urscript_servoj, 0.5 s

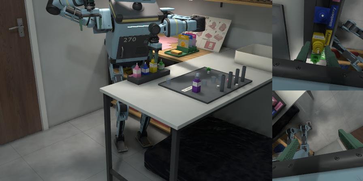R joints 52 113 17 131 134 -103 46, 268 -360 338, 0 0 -100, 0 -100 0, 110. L joints 124 20 -93 119 -87 87 27, 376 32 121, 0 0 -100, -95 -31 0, 41. Torso joints 369. Base. Camera 2190 -705 736, -87 29 -40, 32 95 0
servoj([0.9039, 1.9686, 0.3044, 2.2917, 2.3350, -1.7948, 0.7957]) # right
rq_move(0) # right
servoj([2.1712, 0.3549, -1.6174, 2.0788, -1.5121, 1.5197, 0.4638]) # left
rq_move(160) # left
set_torso([0.369])
set_base([0.000, 0.000, 0.0000])

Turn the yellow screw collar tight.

servoj([0.9086, 1.9747, 0.3117, 2.2842, 2.3432, -1.7999, 0.7926]) # right
servoj([2.2136, 0.3552, -1.6432, 2.0807, -1.4865, 1.4878, 1.6448]) # left
set_torso([0.365])
set_base([0.000, 0.000, -0.0001])
